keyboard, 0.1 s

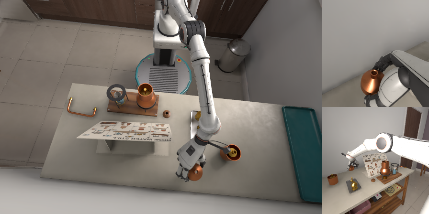R 211 853 -23, 27 87 -42, -84 0 -54, 83, tips 21 14 177, 34 119 178, 9 117 178, -15 60 80, -31 60 72. Base. Camera 940, 4 93 36, 100 -5 0

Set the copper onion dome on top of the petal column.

> d1 r15 w18 e3 x15
